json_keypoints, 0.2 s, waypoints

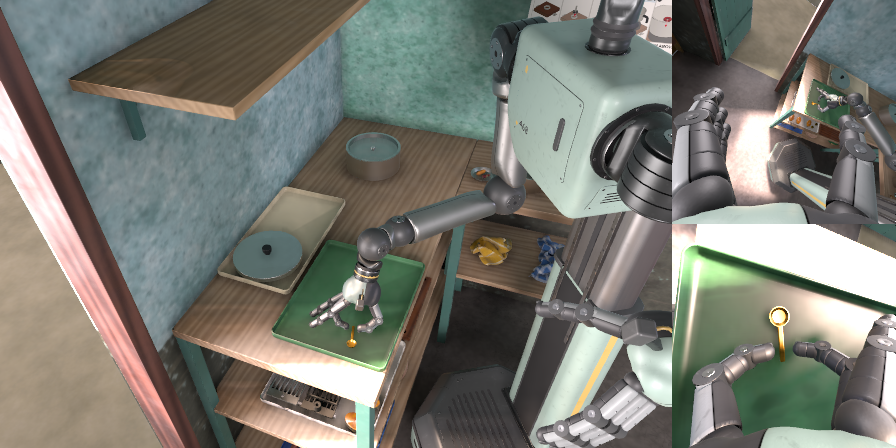R 482 -32 22, 29 30 -91, 94 -27 21, 18, tips 0 -19 129, 23 99 132, 0 17 131, -23 102 130. L 332 449 525, 66 -40 -64, -30 -92 27, 126, tips 0 76 145, 23 -74 147, 0 -74 147, -23 -74 147. Base. Camera 609 730 1026, -10 -75 -65, -99 16 -4
{"right": {"points": [446.9, -68.0, 131.1, 463.6, -26.8, 18.0, 499.8, -37.0, 26.1], "thumb": [0.0, -19.2, 128.8], "index": [23.0, 99.3, 132.1], "middle": [0.0, 17.0, 130.7], "ring": [-23.0, 102.2, 129.5]}, "left": {"points": [252.4, 497.5, 601.4, 309.8, 382.3, 545.0, 353.3, 516.1, 505.4], "thumb": [0.0, 75.7, 144.9], "index": [23.0, -74.1, 146.5], "middle": [0.0, -74.1, 146.5], "ring": [-23.0, -74.1, 146.5]}, "base": [0.0, 0.0, 0.000]}

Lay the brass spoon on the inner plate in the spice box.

{"right": {"points": [446.7, -63.6, 129.0, 464.7, -22.8, 16.0, 500.0, -33.1, 24.2], "thumb": [0.0, -18.9, 128.8], "index": [23.0, 102.9, 128.8], "middle": [0.0, 17.2, 130.5], "ring": [-23.0, 102.6, 129.0]}, "left": {"points": [252.1, 497.7, 601.2, 309.5, 382.6, 544.7, 353.0, 516.4, 505.3]}, "base": [0.0, -0.1, 0.000]}
